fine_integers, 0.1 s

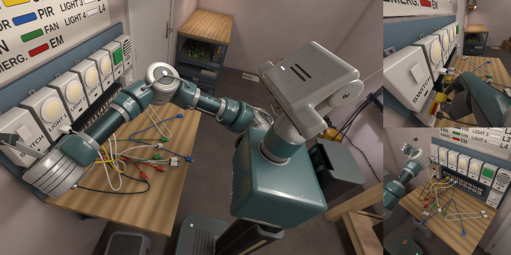R 632 71 251, 64 0 -77, -1 -100 -1, 7, tips 14 31 124, 15 62 125, 6 45 63, -10 43 56, -22 42 51. Base. Camera 253 312 738, 3 -71 -71, -97 -19 15
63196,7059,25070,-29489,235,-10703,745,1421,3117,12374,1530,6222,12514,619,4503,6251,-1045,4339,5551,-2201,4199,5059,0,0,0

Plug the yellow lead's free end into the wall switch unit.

64388,6968,25051,-29429,175,-10776,0,1966,6667,10687,2228,2717,10654,611,4527,6322,-1068,4371,5530,-2159,4195,5056,0,1,-3
